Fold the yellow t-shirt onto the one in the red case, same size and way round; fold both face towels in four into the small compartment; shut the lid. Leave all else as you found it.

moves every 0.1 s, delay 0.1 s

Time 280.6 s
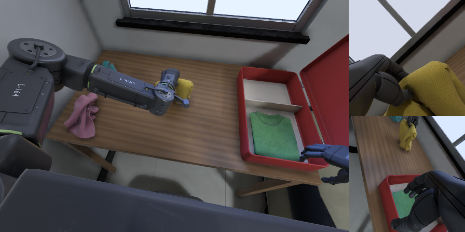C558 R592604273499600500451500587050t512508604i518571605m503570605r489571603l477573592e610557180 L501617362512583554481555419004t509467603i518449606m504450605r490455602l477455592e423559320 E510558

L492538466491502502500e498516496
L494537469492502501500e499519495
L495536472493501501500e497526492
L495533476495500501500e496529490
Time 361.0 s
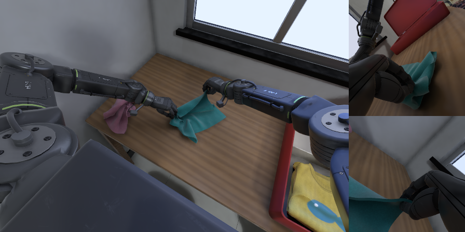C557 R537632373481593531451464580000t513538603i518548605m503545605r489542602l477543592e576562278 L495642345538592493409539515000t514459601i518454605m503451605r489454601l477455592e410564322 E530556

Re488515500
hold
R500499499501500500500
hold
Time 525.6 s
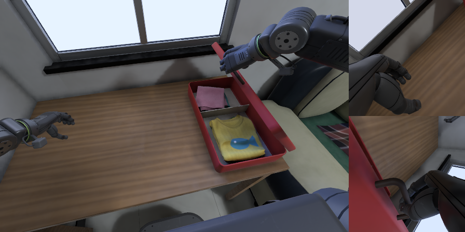C552 R547578360521570568406535493000t514537602i517543603m504551605r490550601l477546592e615539283 L408611323510598517494517402039t512487605i518435605m503435606r489435602l477433592e370565224 E488552

R468531491500499497500
R469533491499499497500
R472535492499499497500r500498500l500499500
R473536493499498497500
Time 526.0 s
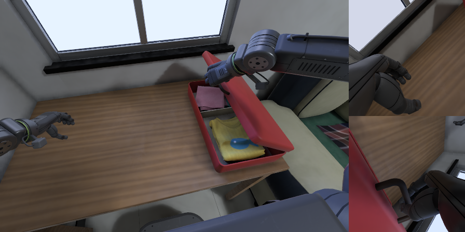C552 R537589358523570568408539491000t513536603i518543603m503550605r489551602l477546592e609537291 L408611323510598517494517402039t512487605i518435605m503435606r489435602l477433592e370565224 E488552

R476537493500498497500t503515493
R479537494500498497500t504515493m501492496
R482537494500499497500e480509521
R484536495499499498500r500498499e481509519
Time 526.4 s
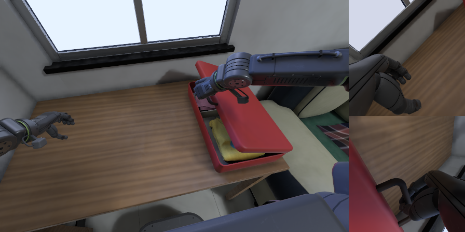C552 R529603356524570568410542489000t513536602i518543603m503549605r489550602l477545592e603539299 L408611323510598517494517402039t512487605i518435605m503435606r489435602l477433592e370565224 E488552

R486535495499499498500i499494498
R489534495499499498500
R491531496500499497500
R493528496t504516493
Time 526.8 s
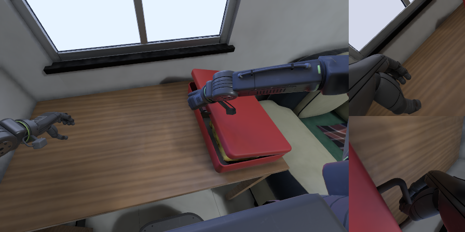C552 R525615355525570567411544487000t513536602i517544604m504548605r489550602l477545592e597543305 L408611323510598517494517402039t512487605i518435605m503435606r489435602l477433592e370565224 E488552

R494525497500499498500l500499500
R496521497
R497518497500500499500
R498515497500500499500i500493497r501499500
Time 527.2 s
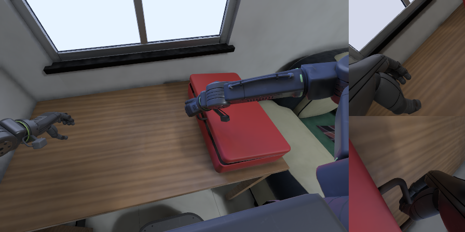C552 R523624355526570567412546486000t513537603i517544604m504548605r489550602l477544592e593547308 L408611323510598517494517402039t512487605i518435605m503435606r489435602l477433592e370565224 E488552

R498513498500500498500
R499511498
R499508498r500498500
R499506498
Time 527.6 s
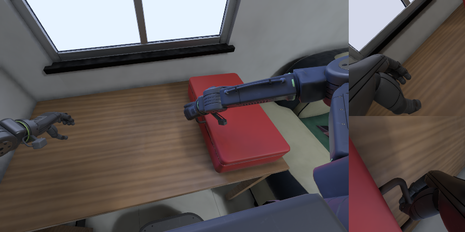C552 R523629355527569567413547486000t513537603i518543604m504548605r490550602l477544592e592550309 L408611323510598517494517402039t512487605i518435605m503435606r489435602l477433592e370565224 E488552

R499504498m500493496
R500502498r500497499
hold
hold
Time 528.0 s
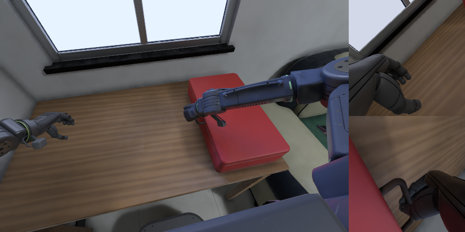C552 R523631355527569567413547486000t513537603i518543604m503547605r489550602l477544592e591552310 L408611323510598517494517402039t512487605i518435605m503435606r489435602l477433592e370565224 E488552

hold
Rt504513495i499495498m500495497
Rt504510496i500497499r501498500
R500500499t502505498i500498499m500498499r500499500
Rt500501500i500499500m501500500r499500500
Rt500499500i500501500m500501500r500501500l500501500
Rm500501500r500502500l500502500
hold
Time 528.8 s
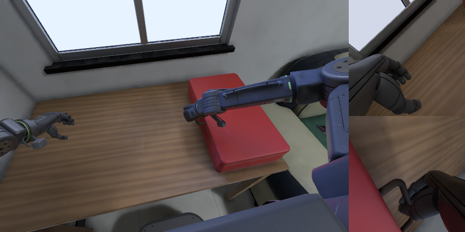C552 R523631355527569567413547486000t513534604i518545604m503549605r489550602l477545592e591552310 L408611323510598517494517402039t512487605i518435605m503435606r489435602l477433592e370565224 E488552

Rt500501499r500500499
Rt500498499i500503500m500503499r500502500l500503500
Rl500503500
Rt499497500m500503499
Ri500502500m500501500l500503500
Rt500494501i500506501m500503501r500503500l500508500
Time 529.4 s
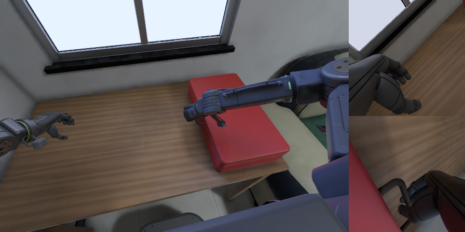C552 R523631355527569567413548486005t513532603i518548604m503552604r489553602l477549592e591552310 L408611323510598517494517402039t512487605i518435605m503435606r489435602l477433592e370565224 E488552

R500499499t500493501i500506501l500507500
Rt500494501i500505501l500506500
Rt500496501
Rt500495501i500504500m500503500r501503500l500504500
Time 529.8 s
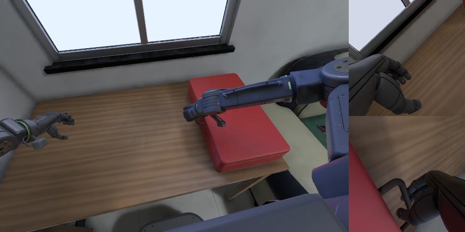C552 R523631355527569567413548486016t512526604i518553605m503555605r489556602l476556592e591552310 L408611323510598517494517402039t512487605i518435605m503435606r489435602l477433592e370565224 E488552

Ri500504500
hold
Rr500501500
R500497497t500498500i500502500m500502500r500502500l500502500
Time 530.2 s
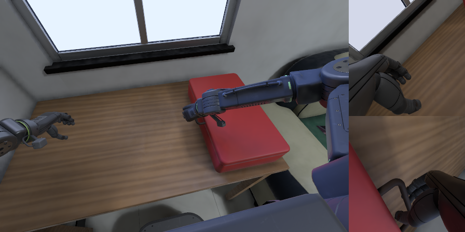C552 R523631355527569567413548486024t512521605i518558605m503557605r490558602l476560592e591552310 L408611323510598517494517402039t512487605i518435605m503435606r489435602l477433592e370565224 E488552

R499494494
R497490490m500502500
R496487487e501492500
R496485485t500499500i500501500m500501500r500501500l500501500
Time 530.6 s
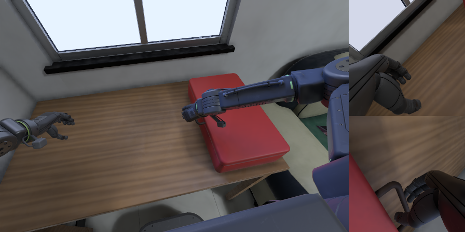C552 R522629353527569567413548486027t512520605i518559605m503559605r490560602l476562592e592551310 L408611323510598517494517402039t512487605i518435605m503435606r489435602l477433592e370565224 E488552

R496483483500501501500
R497481482499504503500t500496500i500503500m500503500r500503500l501503500
R499477483498508506500
R501476484497512509500t501495500i500505500m500505500r500504500l500505500
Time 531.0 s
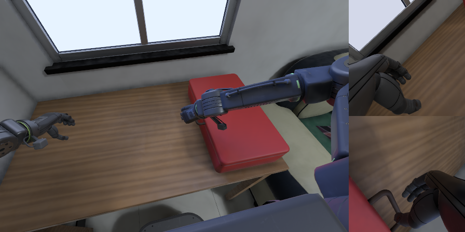C552 R520624347528570566412546488031t512518605i518561605m503561605r490562602l477564592e593549309 L408612323510598517494517402039t512487605i518435605m503435606r489435602l477433592e370565224 E488552

R503477486497514511500r500503500
R505478487497515512500t500496500i500504500m500504500r500504500l500504500
R506479488497516513500t500496500i500504500m500504500r500504500l500504500
R506479488497516513500t500495500i500504500m500504500r500504500l500504500
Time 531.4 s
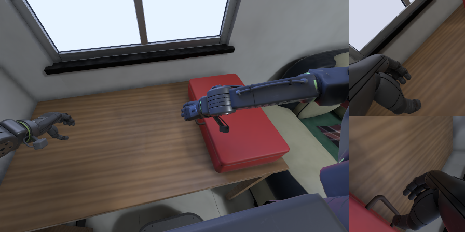C552 R521616343528576559406534502041t513513605i518566605m503566605r490566602l477568592e598548305 L408612323510598517494517402039t512487605i518435605m503435606r489435602l477433592e370565225 E488552

R506479488497516513500t500495500i500504500m500504500r500505500l500503500
R506479488497516513500t500496500i500504500m500504500l500503500
R506479488497516512500t500495500i500505500m500505500r500505500l501502500
R506479488497516512500l501502500
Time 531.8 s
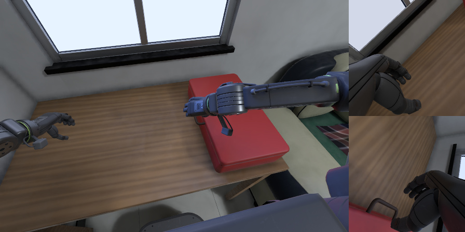C552 R523609338526582550404519520051t513508605i518571605m503571605r490572602l477573592e604549300 L408612323510598517494517402039t512487605i518435605m503435606r489435602l477433592e370565225 E488552

R506479488497516512500t500495500i500505500m500505500r500505500l500504499
R506479488497516513500t500496500r500504500l500505498
R506479488497516513500t500495500i500505500m500505500r500505500l500505498
R505481490497514512500t500496500i500504500m500504500r500504500l500504498
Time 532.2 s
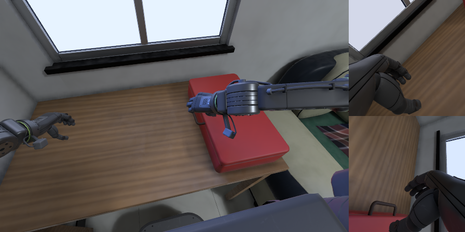C552 R525602334523588543408506538061t512502605i518576605m503577605r490577603l477577591e608549295 L408612323510598517494517402039t512487605i518435605m503435606r489435602l477433592e370565225 E488552

R504485493498512509500t500496500i500504500m500504500r500504500l499504498
R503490496498508506500
hold
hold
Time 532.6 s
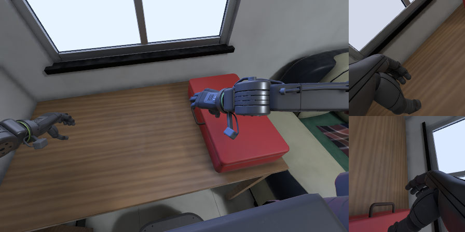C552 R526597332518591537413497550070t512498605i518581605m503581605r490581603l477578590e611548291 L408612323510598517494517402039t512487605i518435605m503435606r489435602l477433592e370565225 E488552

hold
hold
hold
hold
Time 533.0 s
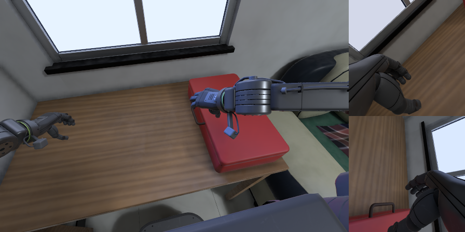C552 R526597332518591537414497550071t512498605i518581605m503581605r490581603l477578590e611548291 L408612323510598517494517402039t512487605i518435605m503435606r489435602l477433592e370565225 E488552

hold
hold
hold
hold
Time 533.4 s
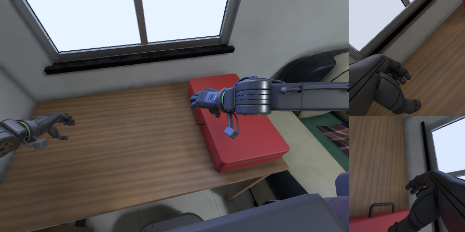C552 R526597332518591537413497550071t512498605i518581605m503581605r490581603l477578590e611548291 L408612323510598517494517402039t512487605i518435605m503435606r489435602l477433592e370565225 E488552

done
